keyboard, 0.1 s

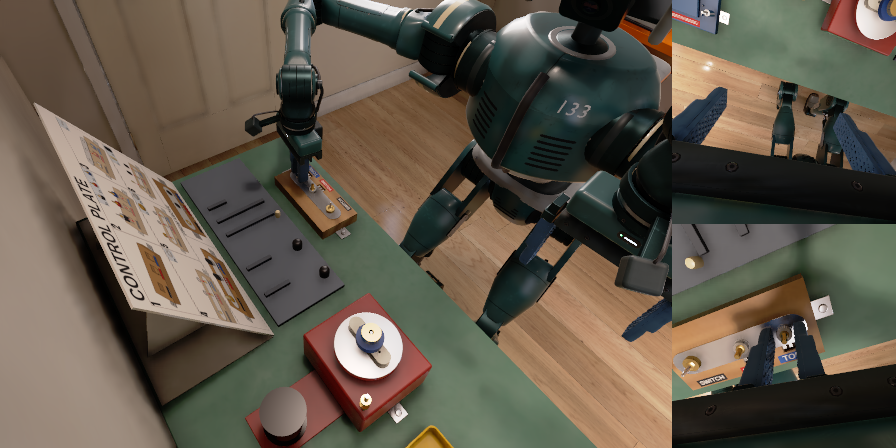R -48 634 647, 0 100 0, -48 0 88, 21. L 276 383 230, 0 100 0, -67 0 74, 110. Base. Camera 678, 4 78 63, 100 -5 0

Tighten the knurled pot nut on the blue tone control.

R> x20
